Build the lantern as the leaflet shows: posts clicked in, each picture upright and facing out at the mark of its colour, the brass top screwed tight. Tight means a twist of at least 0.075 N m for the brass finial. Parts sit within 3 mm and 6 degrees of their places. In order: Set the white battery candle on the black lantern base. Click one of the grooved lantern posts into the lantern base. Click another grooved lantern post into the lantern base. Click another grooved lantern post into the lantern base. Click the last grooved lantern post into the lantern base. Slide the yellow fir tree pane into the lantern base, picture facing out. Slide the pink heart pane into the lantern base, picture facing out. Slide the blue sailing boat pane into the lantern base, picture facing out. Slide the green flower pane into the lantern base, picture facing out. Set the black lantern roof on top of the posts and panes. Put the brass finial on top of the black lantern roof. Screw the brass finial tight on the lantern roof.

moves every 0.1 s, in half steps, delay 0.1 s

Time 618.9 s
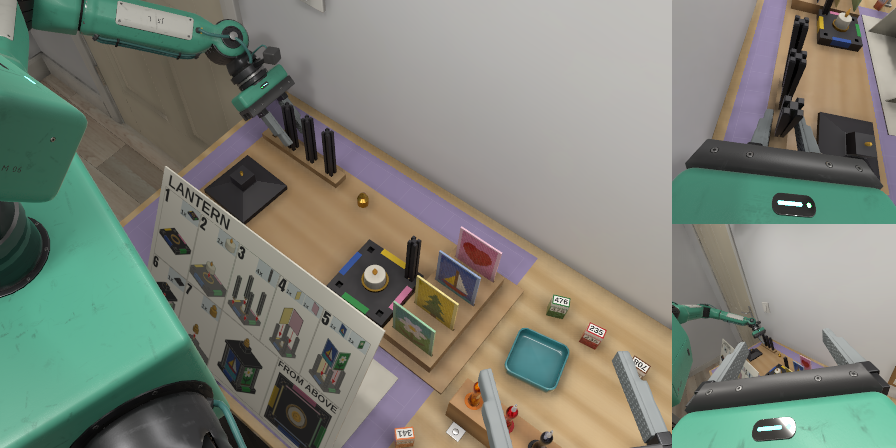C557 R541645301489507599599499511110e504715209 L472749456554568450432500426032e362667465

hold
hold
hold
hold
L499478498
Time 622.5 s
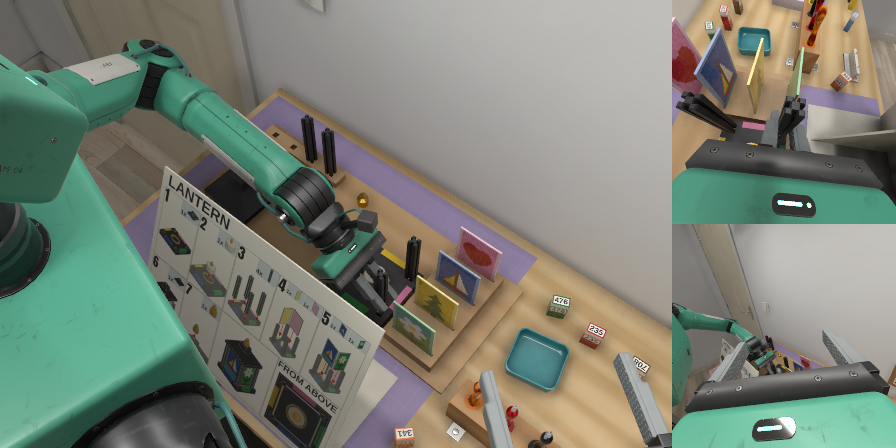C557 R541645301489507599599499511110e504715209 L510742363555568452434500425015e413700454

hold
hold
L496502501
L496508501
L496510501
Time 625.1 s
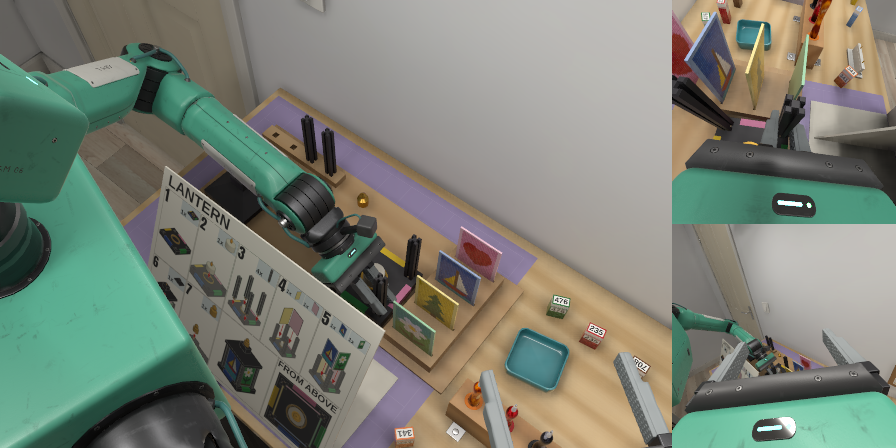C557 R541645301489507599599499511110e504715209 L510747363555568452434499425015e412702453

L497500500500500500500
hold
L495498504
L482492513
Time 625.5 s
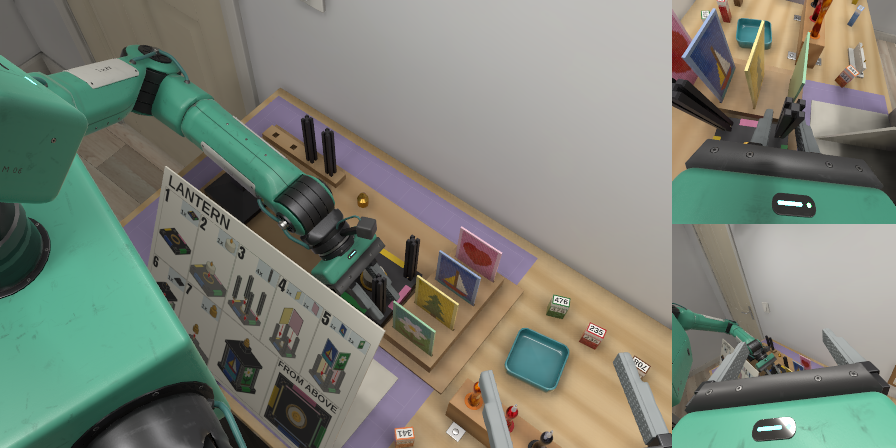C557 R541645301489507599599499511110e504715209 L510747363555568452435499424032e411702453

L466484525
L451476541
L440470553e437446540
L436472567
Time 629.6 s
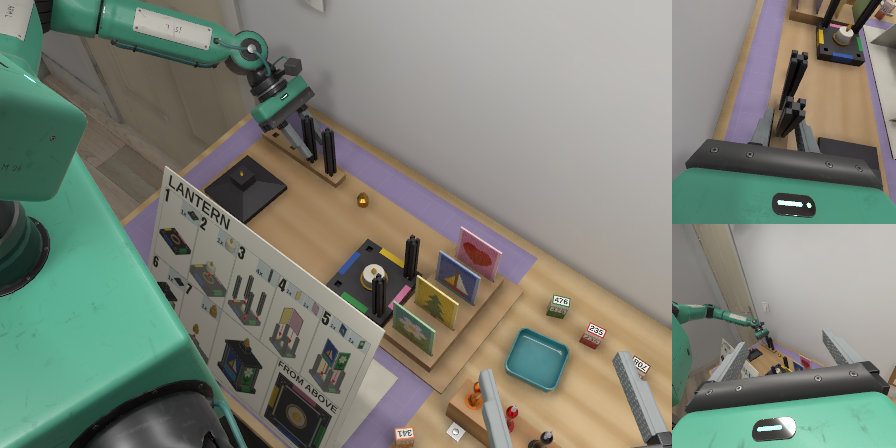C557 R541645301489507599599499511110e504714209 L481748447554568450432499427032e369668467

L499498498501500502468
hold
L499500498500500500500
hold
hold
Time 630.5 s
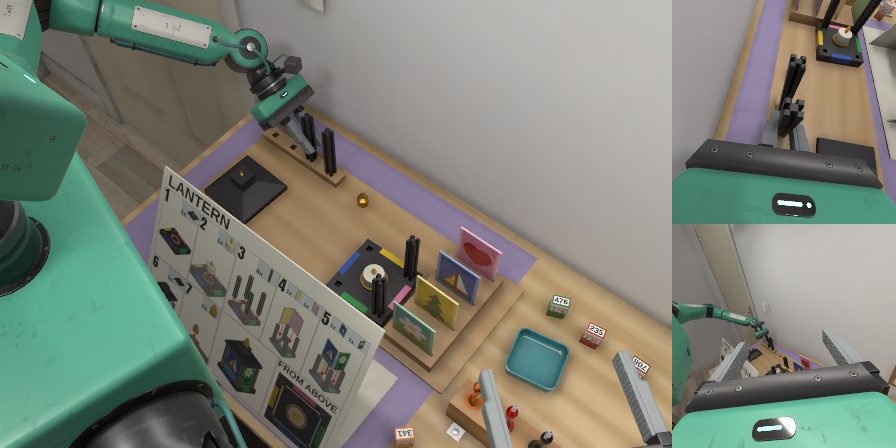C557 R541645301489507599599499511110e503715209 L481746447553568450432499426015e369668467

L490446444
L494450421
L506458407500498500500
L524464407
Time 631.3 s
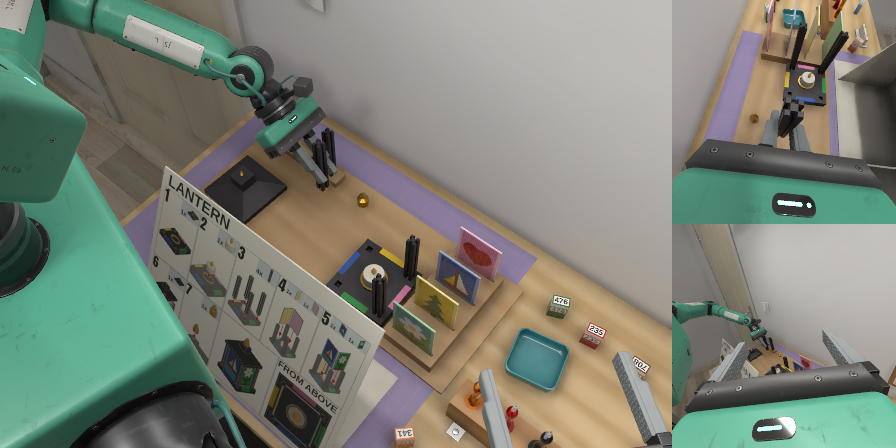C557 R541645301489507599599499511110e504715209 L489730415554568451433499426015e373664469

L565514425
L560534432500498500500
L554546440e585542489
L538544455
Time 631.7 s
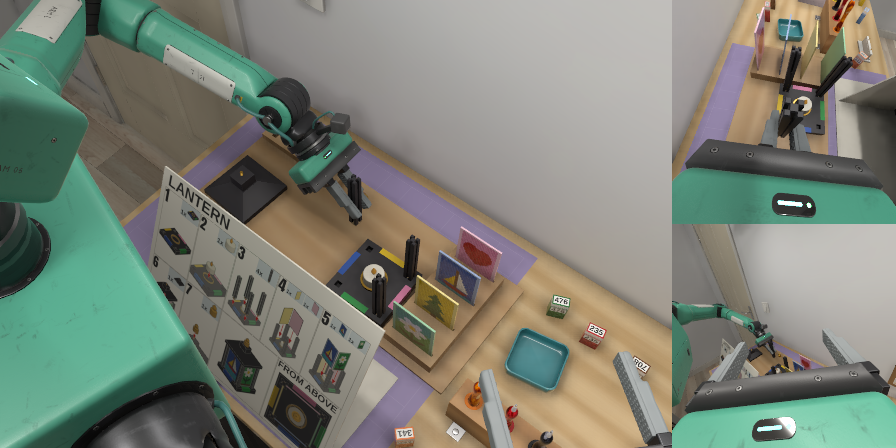C557 R541645301489507599599499511110e504715209 L503735400555568451434499425015e392672469

L521534469
L506518485
L500506497500498500500
hold
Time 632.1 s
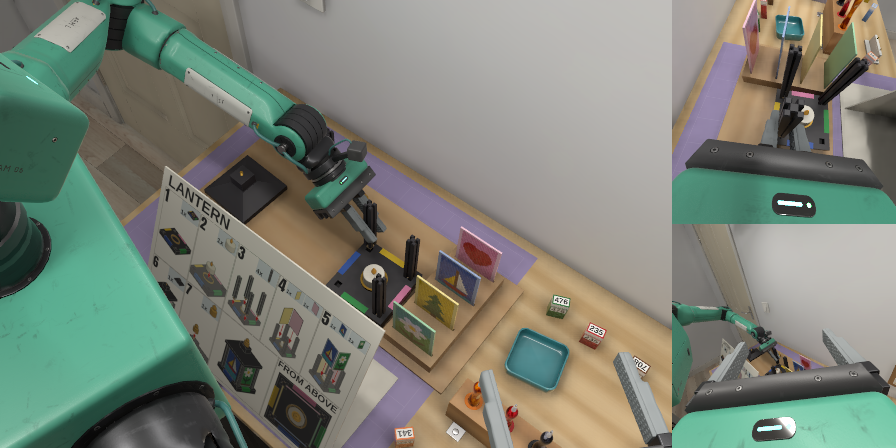C557 R541645301489507599599499511110e504715209 L508742394555568452434499425015e401678467

L497498500
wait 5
L496498501
hold
hold
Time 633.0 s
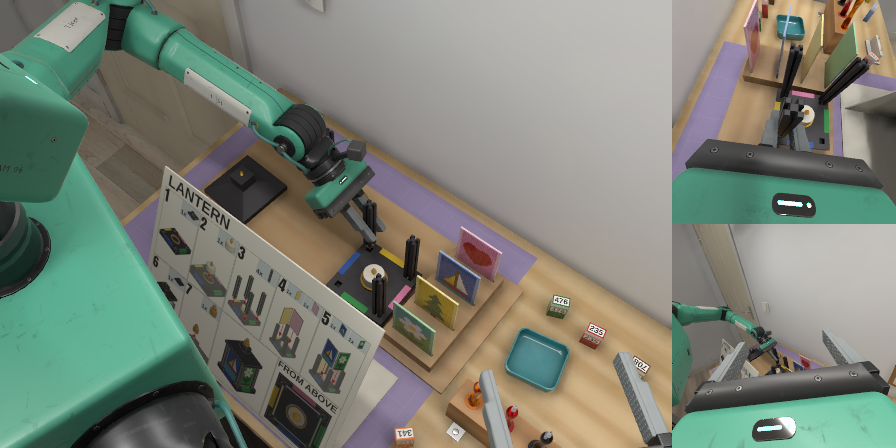C557 R541645301489507599599499511110e504715209 L507742395555568452435499424015e400678467

hold
L497504500
L497508500
L497512500
L499512498
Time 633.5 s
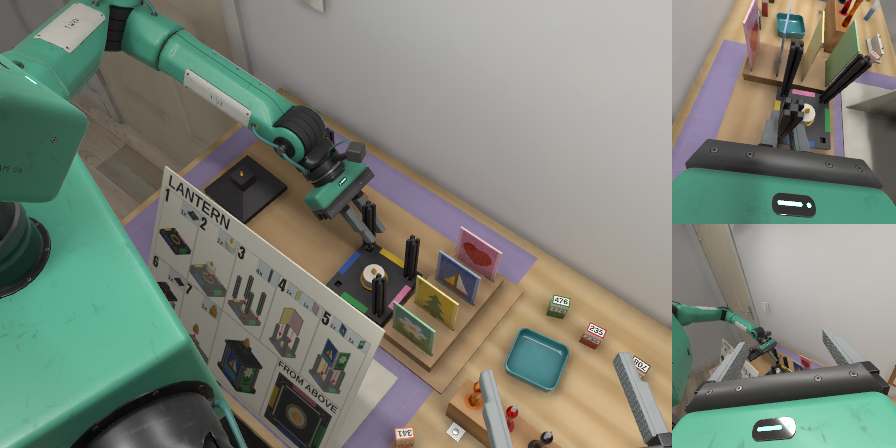C557 R541645301489507599599499511110e504715209 L507743395555568452435499424015e400678467

L499512498
L499512498
L499516498
L500518497
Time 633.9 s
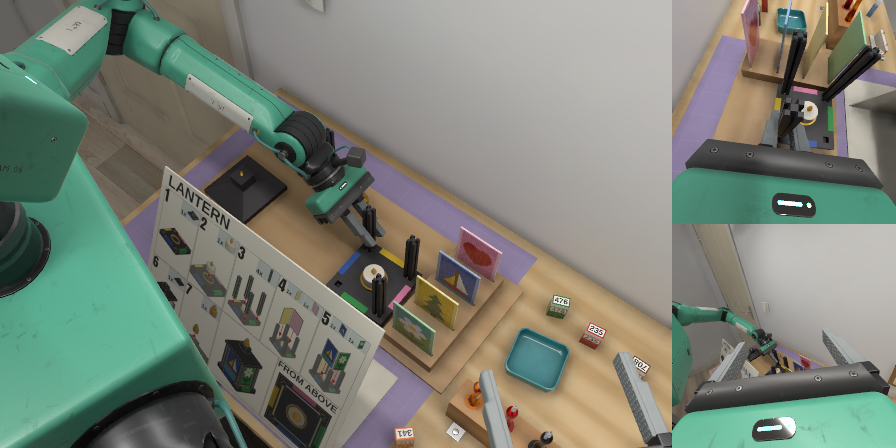C557 R541645301489507599599499511110e504715209 L507746395555568452435499424015e401680466

L502520496
L502526496
L500528497
L500524497
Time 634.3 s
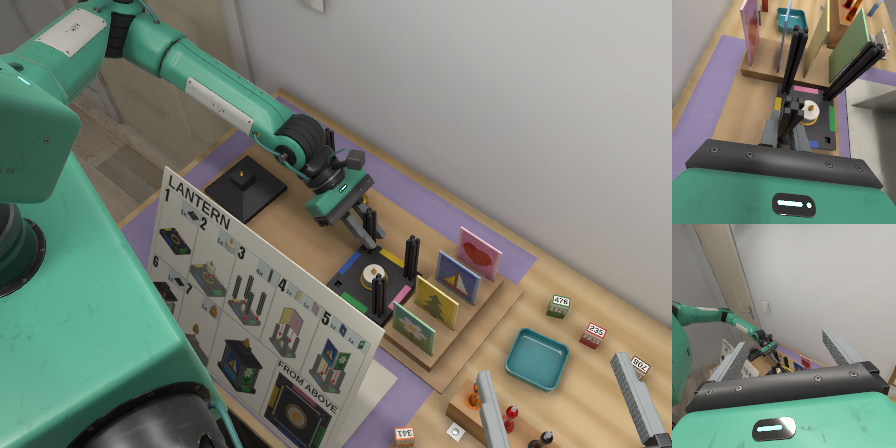C557 R540645301489507599599499511110e504714209 L507747394556567452435500424015e401681466

L500516497
L499506498
L497498500
L496490501
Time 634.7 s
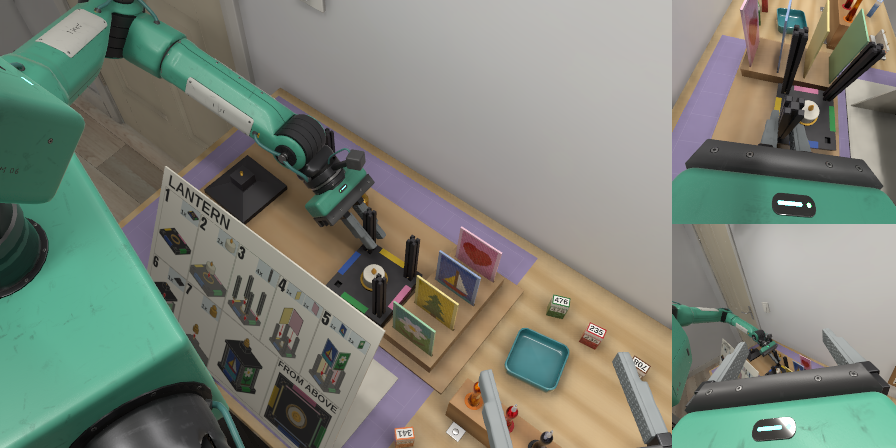C557 R541645301489507599599499511110e504715209 L508747394556567451435500424015e401681466

L494488499
L496490498
hold
hold
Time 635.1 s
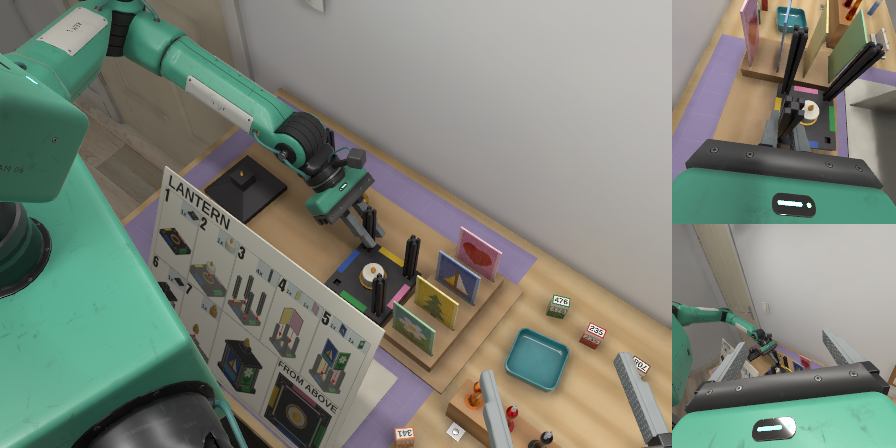C557 R541645301489507599599499511110e504715209 L507746394555569452435500424015e400680466

hold
L497502500
L497506500499500498517
hold
hold
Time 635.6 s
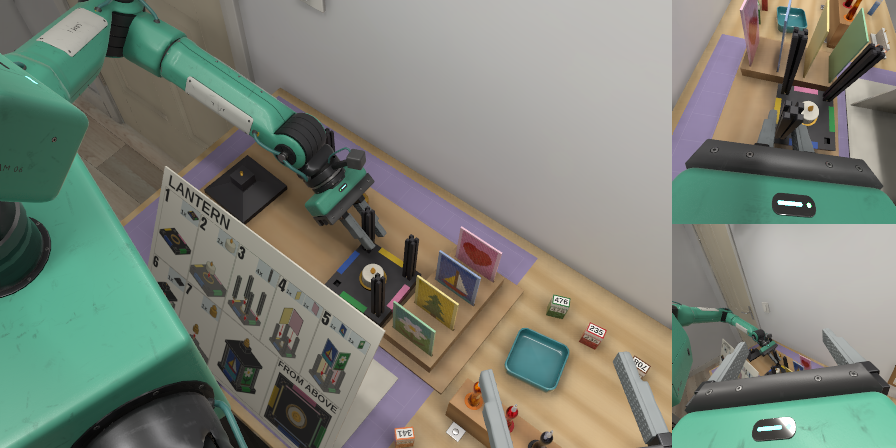C557 R541645301489507599599499511110e504715209 L507747395555568452435500424031e400681466

hold
L496500501e504494502
L485494510
L472484523
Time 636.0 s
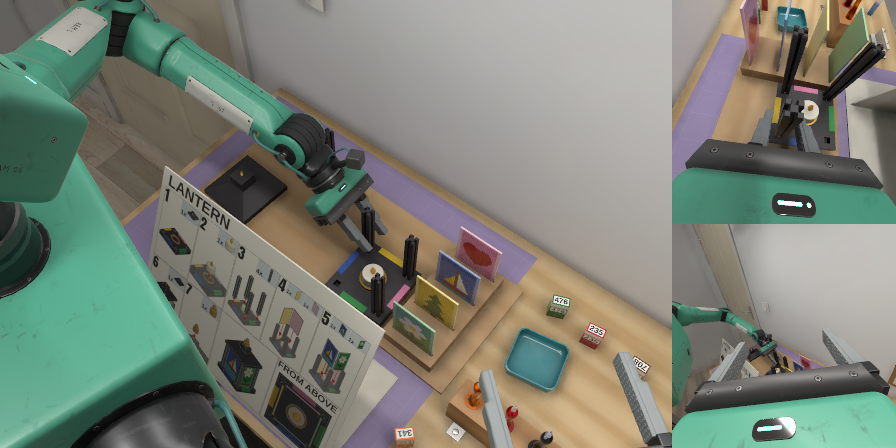C557 R541645301489507599599499511110e504715209 L507747395555568452435500424032e400680466

L453476537
L439472546
L426478549
L418486548
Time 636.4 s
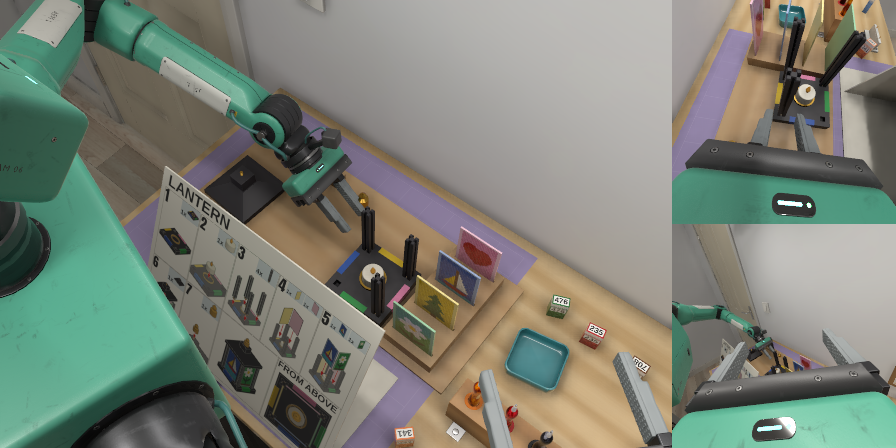C557 R541645301489507599599499511110e504715209 L496742403555568452435500424032e390674468

L417490553
L422492562500502500500
L435496575
L450502583500504500500
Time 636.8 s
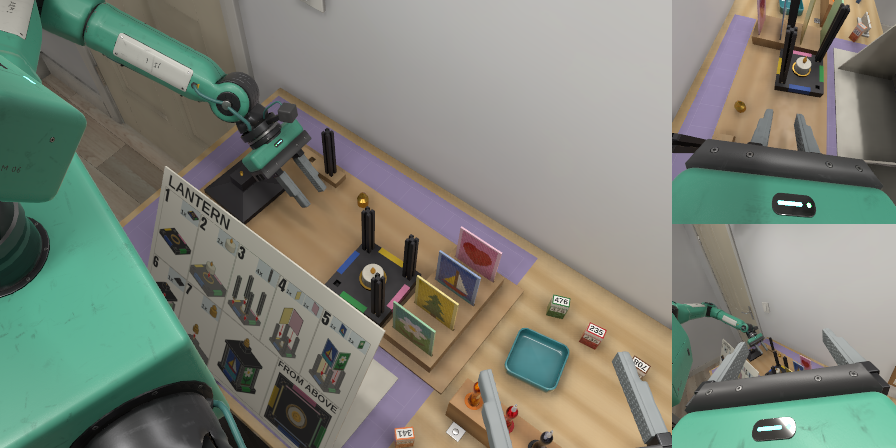C557 R541645301489507599599499511110e504715209 L479740416555568452434500425032e370666467

L466504591
L482508593500504500500
L507512590e511502504
L530512579e536514509
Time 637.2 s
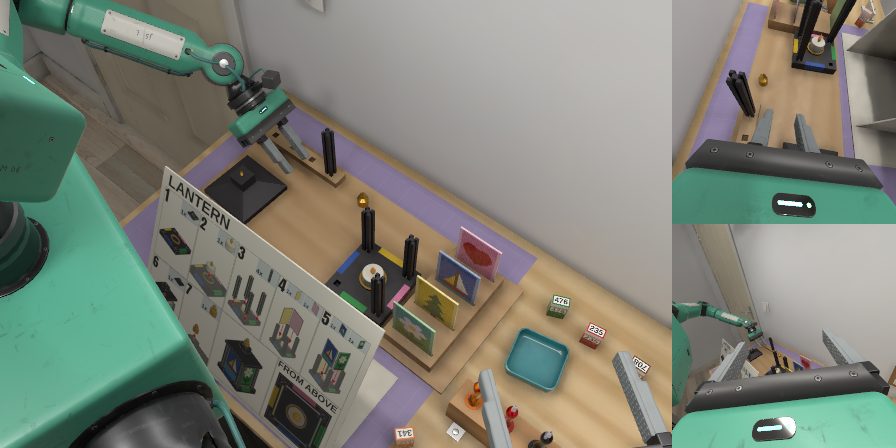C557 R541645301489507599599499511110e504715209 L473742436554568450433499426032e361662465

L540508558e539518509
L536506530e535516507
L522502513
hold
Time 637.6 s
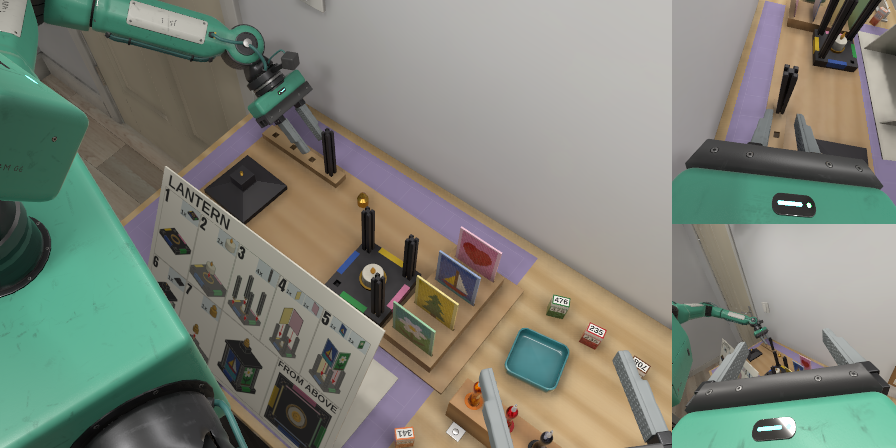C557 R541645301489507599599499511110e504715209 L481744447554568450432499426032e368665467

hold
hold
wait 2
L500498497
hold
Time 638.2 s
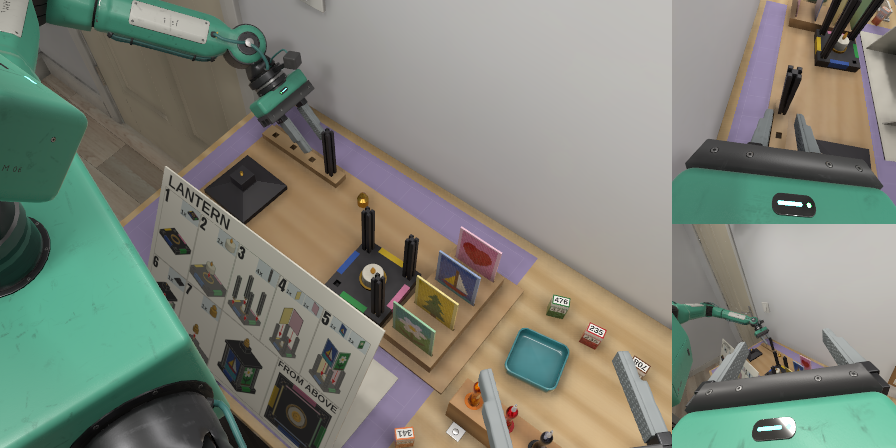C557 R541645301489507599599499511110e504715209 L482744447554568450432499426032e369665467

hold
hold
L508504488
L519510479
L527516473
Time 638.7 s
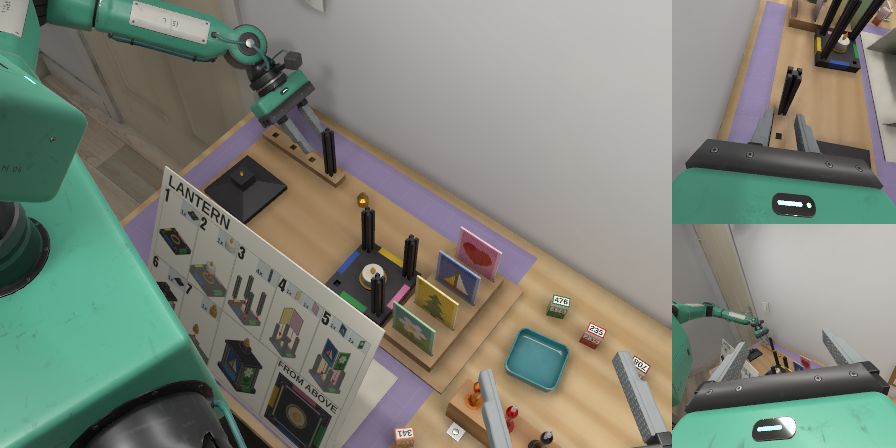C557 R541645301489507599599499511110e504715209 L482744446554568450432500426032e369666467

L531516472
L528514471
L520508478
L511502488
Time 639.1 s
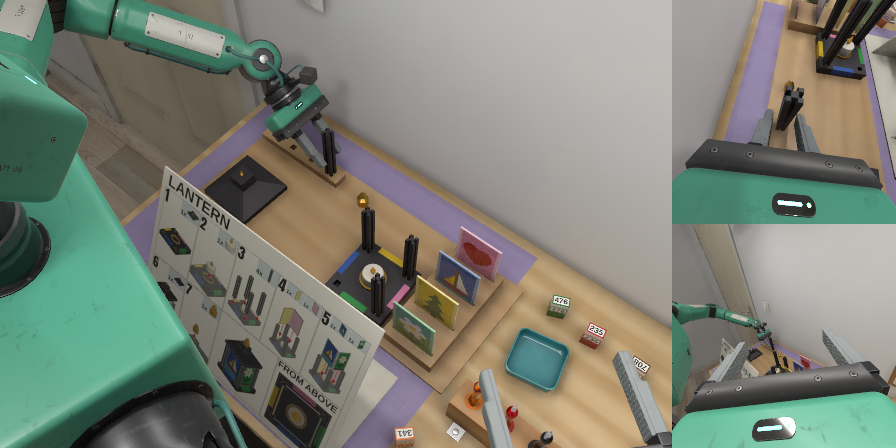C557 R541645301489507599599499511110e504715209 L489748440554568450432499426032e375669468

hold
hold
L497498500500500500468
hold
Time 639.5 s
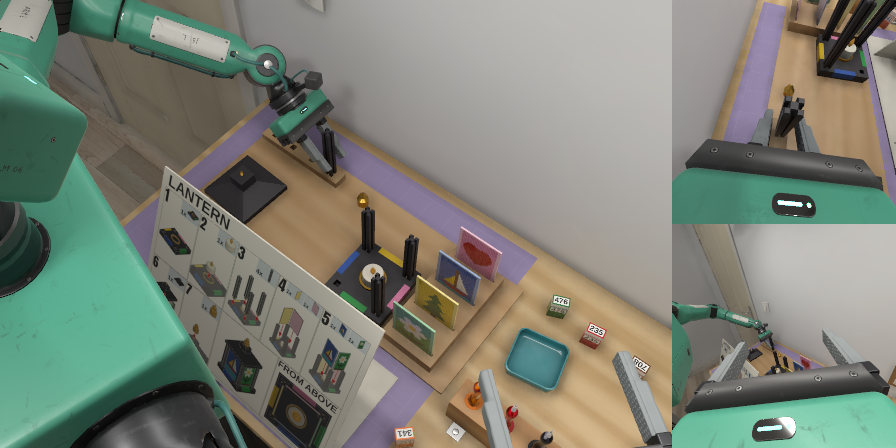C557 R541645301489507599599499511110e504715209 L490748439554568450432500426032e377670468

L499498498
hold
hold
hold
L499476498
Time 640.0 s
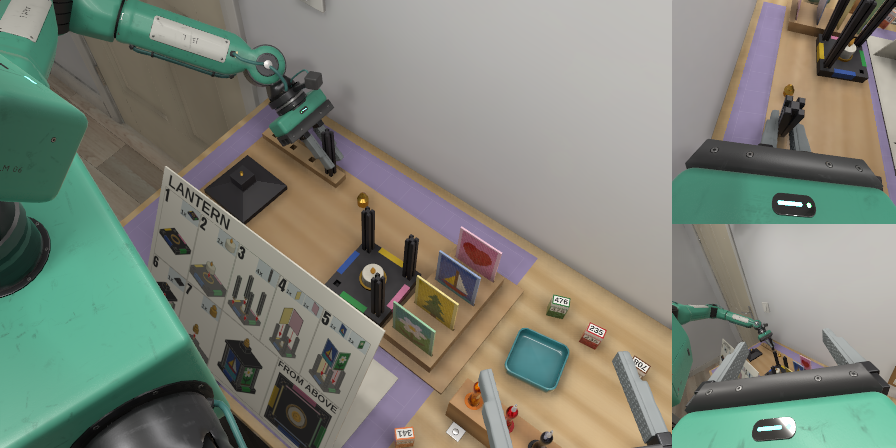C557 R541645301489507599599499511110e504715209 L490748439554568450432499426015e377670468

L499456493
L500448466
L500454435
L501466408
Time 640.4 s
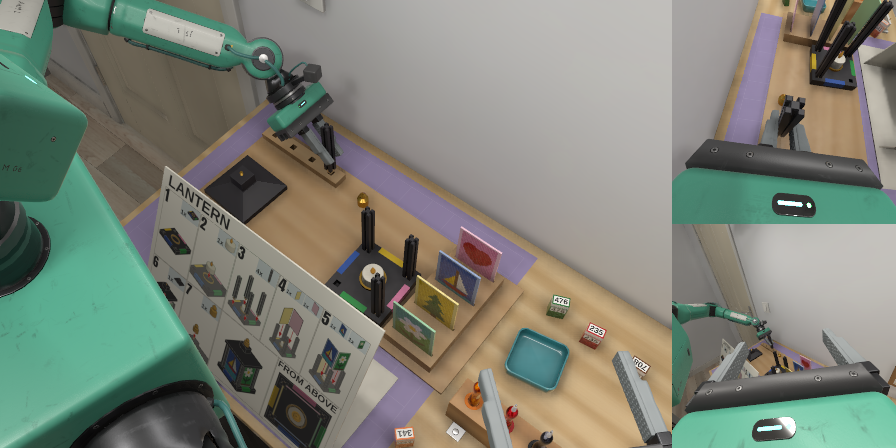C557 R541645301489507599599499511110e504715209 L490740434554568450433500426015e375667468

L503482394500498500500e522494505
L503492388e535494507
L503496388499498498500e544504505
L504500390e548520502
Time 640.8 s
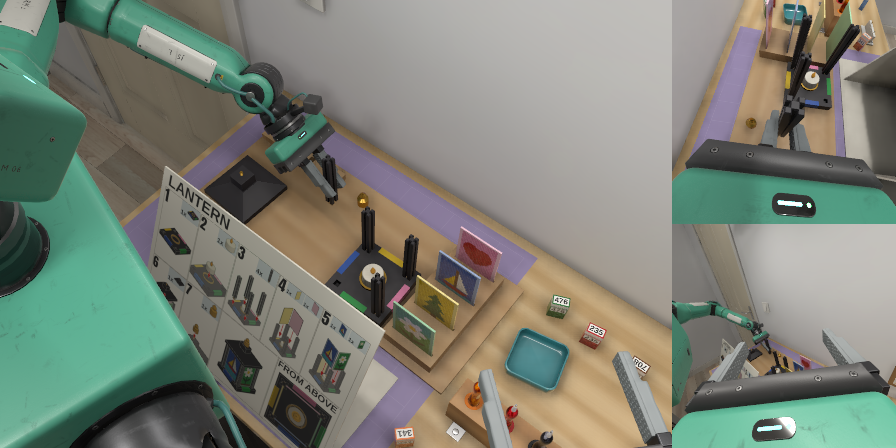C557 R541645301489507599599499511110e504714209 L491737412554568451433500425015e379665469

L504506390e550540495
L503512391500498500500e549558487
L502516397500496500500e546570480
L502518418
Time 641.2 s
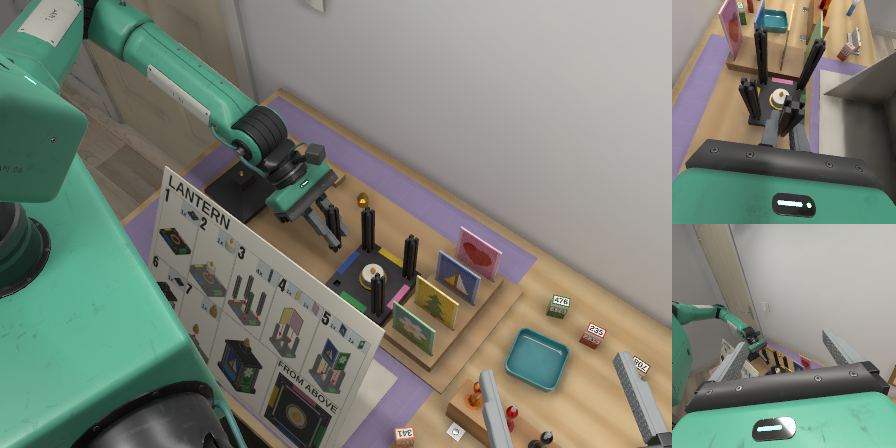C557 R541645301489507599599499511110e504715209 L492739388555568451434500425015e389673469

L501518445
L497512471
hold
hold
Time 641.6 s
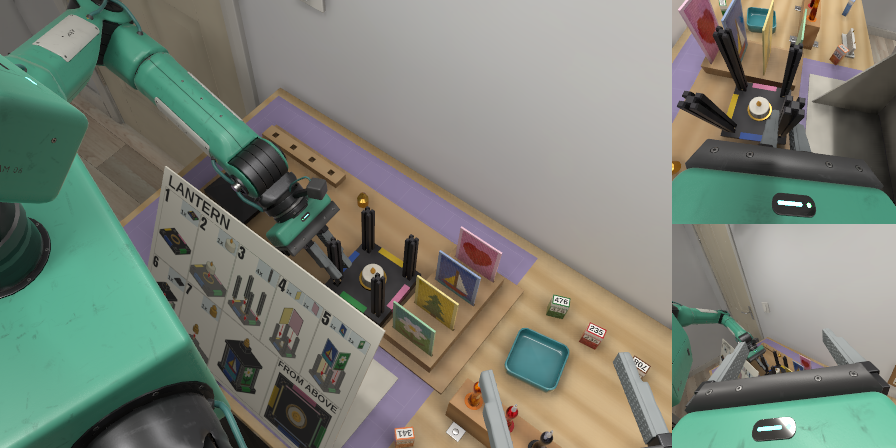C557 R541645301489507599599499511110e504715209 L493742378556568452435500424015e394684465

hold
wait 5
L497502503
L497506503
L497510500
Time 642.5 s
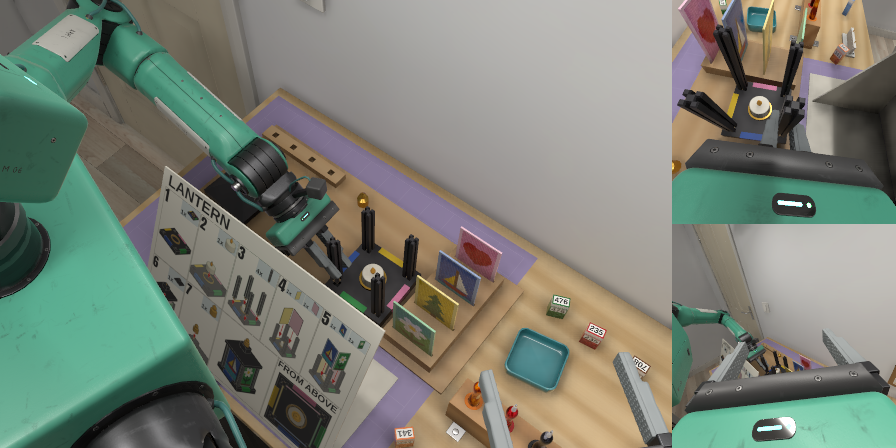C557 R541645301489507599599499511110e504715209 L492742378556568452435500424015e394684465

L497512500
L497512500
L500514500
L502518499
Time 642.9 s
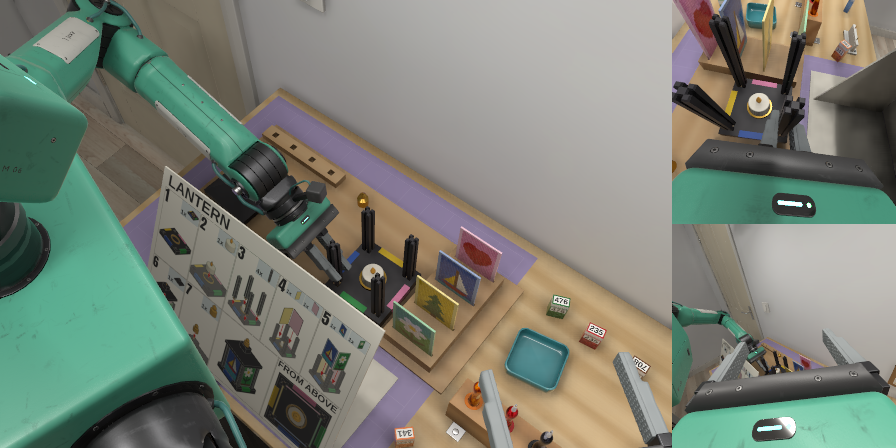C557 R541645301489507599599499511110e504715209 L492745378556568452435500424015e394685464

L500520497
L500520497
L500526497
L503528497
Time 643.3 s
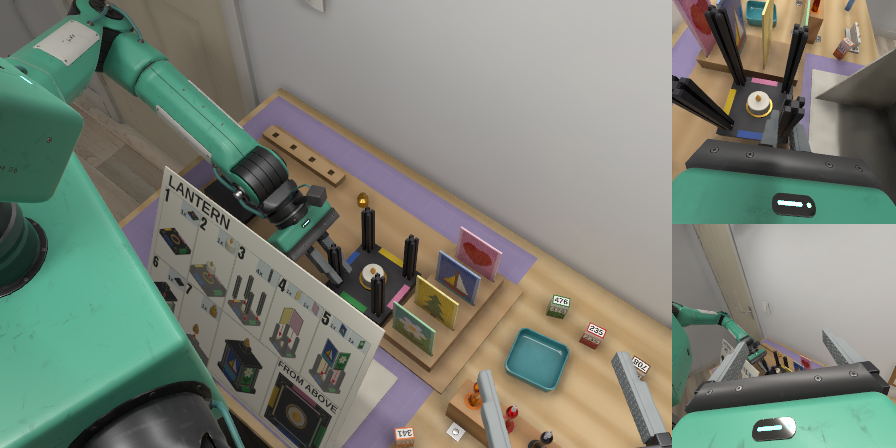C557 R540645301489507599599499511110e504714209 L493747378556567452435500424015e394686464

L502526499
L500516500
L497504500
L496494501e505492503
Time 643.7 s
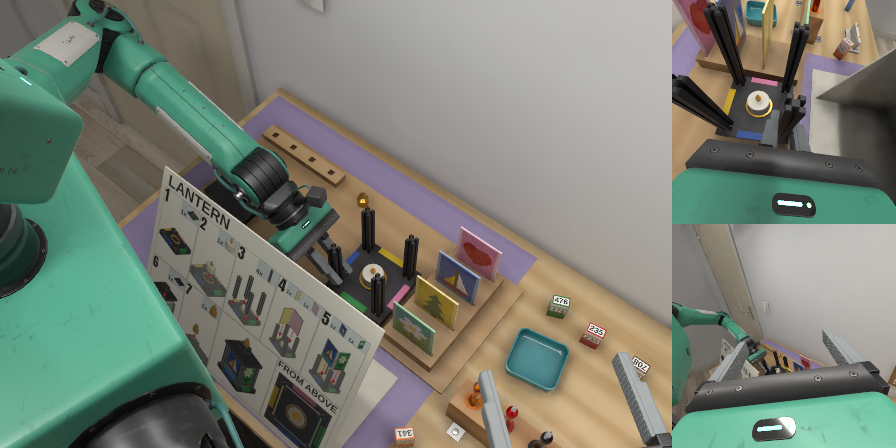C557 R541645301489507599599499511110e504715209 L493748378556567451435500424015e394687463

L496486501e505486506
L496486501
hold
L497494500
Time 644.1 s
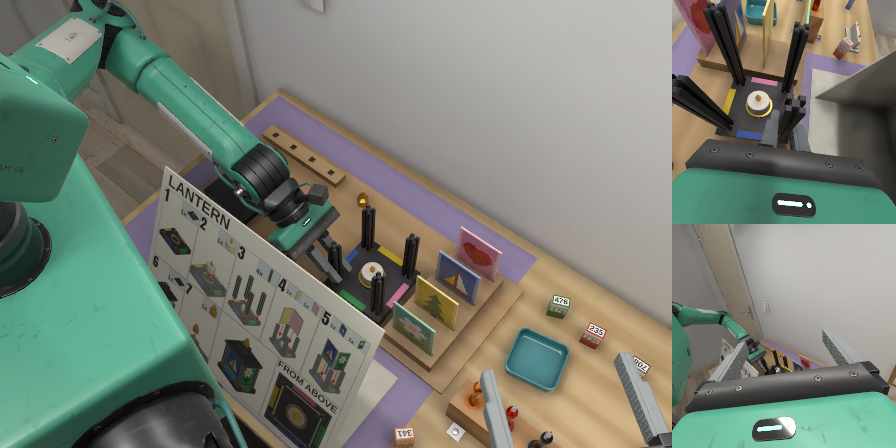C557 R541645301489507599599499511110e504714209 L492746378555568452435499424015e395685464

hold
hold
L500502500
L499508498500500497517
L497506500
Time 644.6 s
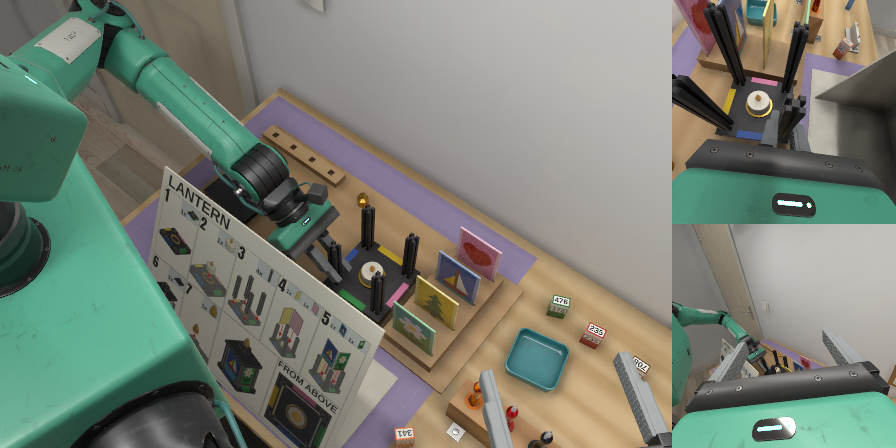C557 R541645301489507599599499511110e504714209 L493746378555568452435499424015e395685464

hold
hold
L496500501
L483492511
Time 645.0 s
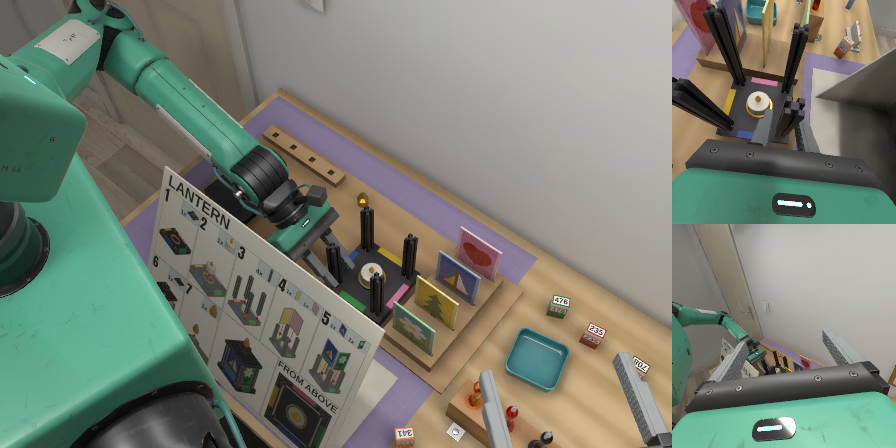C557 R541645301489507599599499511110e504714209 L492747378556568452435500424032e394686464

L468484524
L453472537501504502500
L445466543503512503500
L456462534507528505500
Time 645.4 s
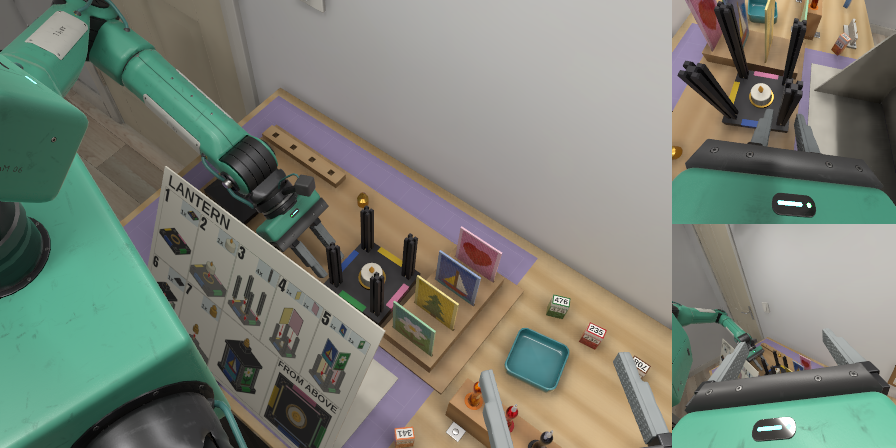C557 R541645301489507599599499511110e504715209 L486744383555568452434500425032e387680466

L471460521509544508497e528412524
L485452513513558510500e545426520
L489444509515568508500
L495440504515574508500
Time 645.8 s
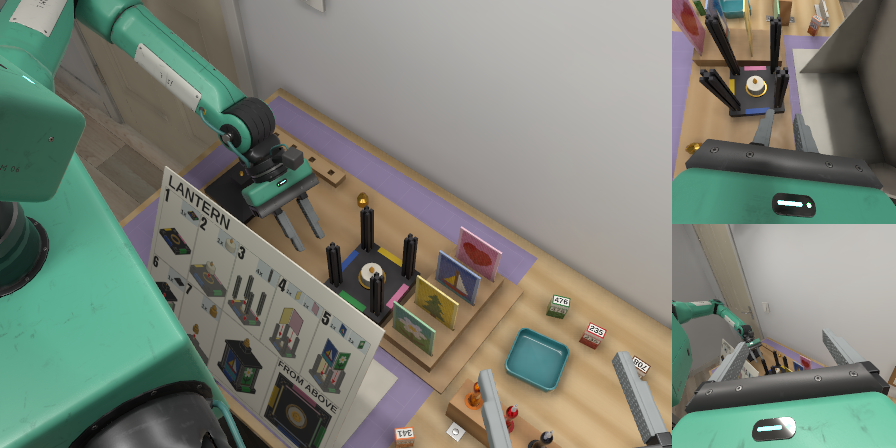C557 R541645301489507599599499511110e504714209 L480735389536574443415501447029e389662471

L504440499518576506500
L516446494518574503500
L528454490520574502497e619466490
L536464483519572497500
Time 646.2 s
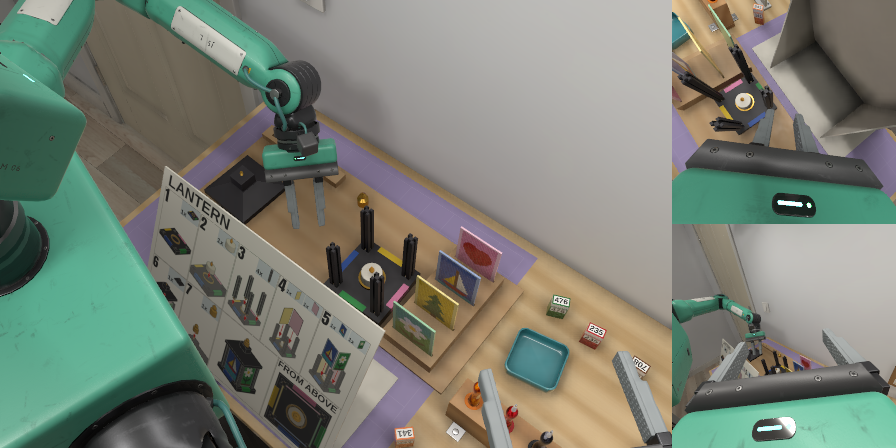C557 R541645301489507599599499511110e503714209 L481724390501582443400501499029e405656471

L541474481519572495500
L545484479518572493500
L548492476518572490500
L549498475515572487500e608480449
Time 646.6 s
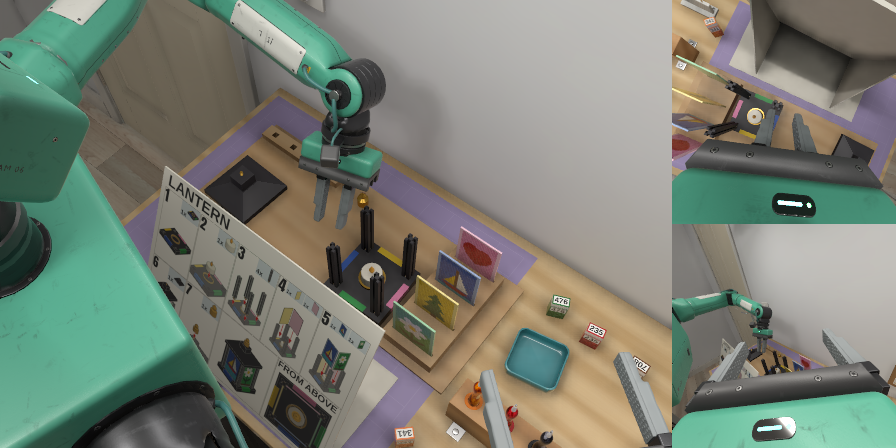C557 R541645301489507599599499511110e504715209 L490718386477589461414500551026e431650465

Re501500502 L550502476513572484497
L552504475510570484500e581488448
L552506472509570482500
L551514471506572482500
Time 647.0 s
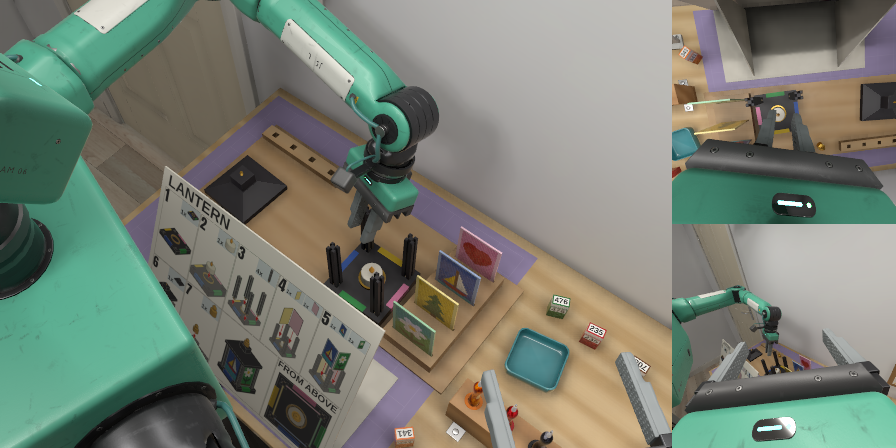C557 R541645300489507599599499511110e504714209 L502718381472595484452500588023e452646454

L554508471505572481500
L553510469502572480500
L553512466499572480500
L551512465496570480500
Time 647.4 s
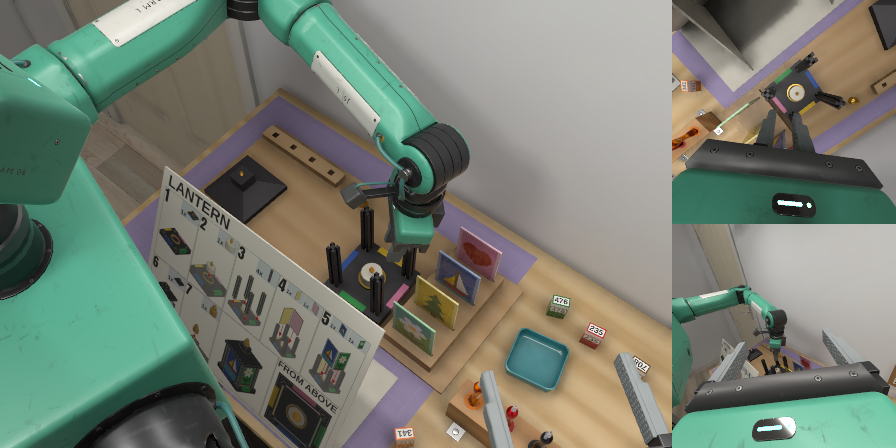C557 R541645300489507599599499511110e504715209 L513721374481598500504500600023e465647444

L549512465495568481500
L543512467493560485500
L535510473493548488500
L525506480494536489500
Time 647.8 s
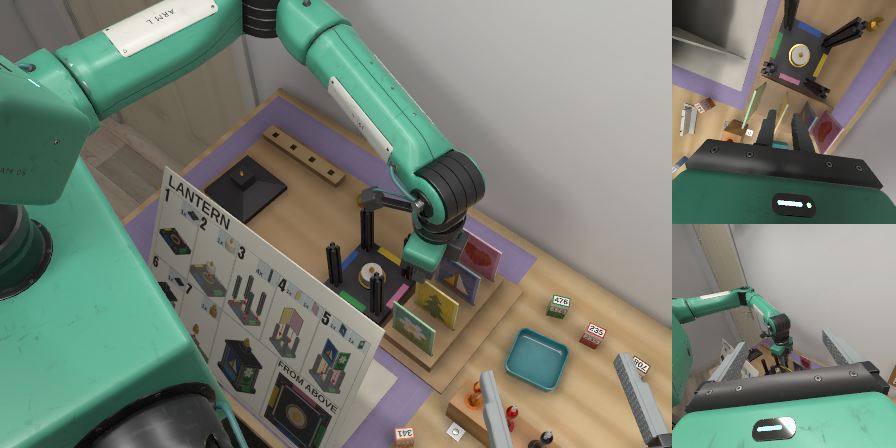C557 R541645300489507599599499511110e504715209 L525724367494600503552501586023e471649437

L515502487496524493500
L505500493e506496492
L500500497499504498500
hold
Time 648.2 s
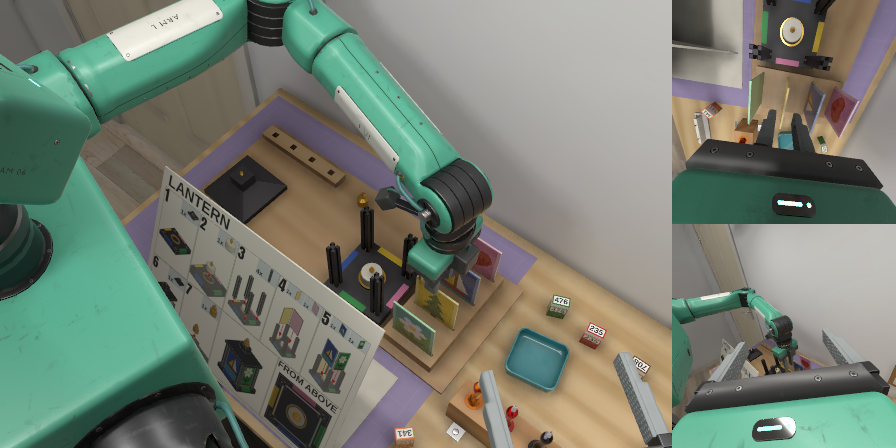C557 R541645301489507599599499511110e504715209 L529725364499600500567500574023e472650435

hold
hold
hold
L496496501
hold
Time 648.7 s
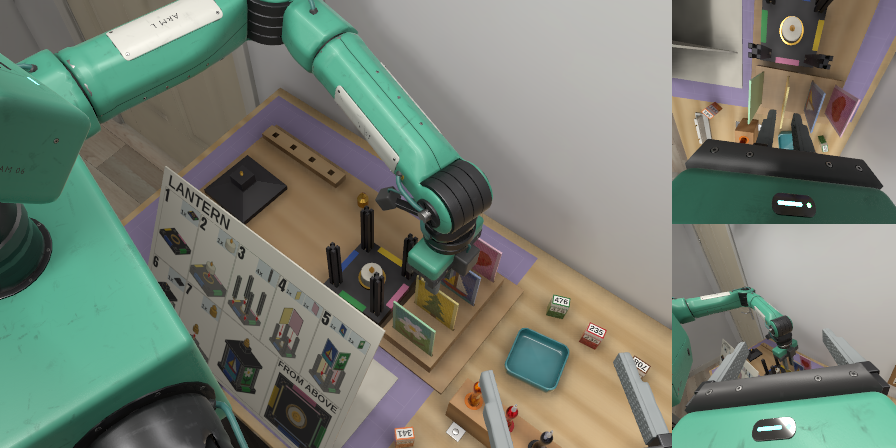C557 R541645301489507599599499511110e504715209 L529725364500600500568500573023e472649435

hold
hold
L498516501
L500534503
L503548503500498500500
